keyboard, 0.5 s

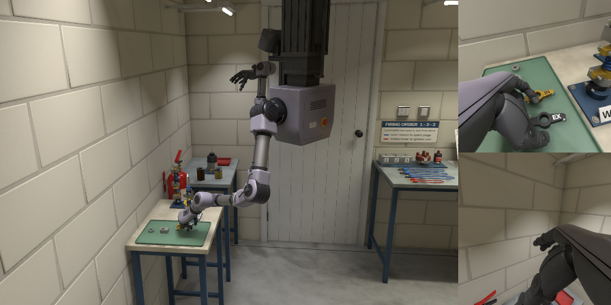R 40 222 2193, -67 74 0, -42 -38 82, 96, tips 15 -12 123, 26 105 124, 5 106 125, -16 106 122, -40 102 103. L -229 874 1670, 9 90 43, 100 -8 -2, 32, tips 15 -14 124, 23 -78 126, 5 -44 74, -11 -40 66, -27 -38 59. Base. Camera 912, -1 28 96, 100 2 0

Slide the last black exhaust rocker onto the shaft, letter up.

L> d2 f12 w4 x6 thumb 0 -5 0 index -1 6 0
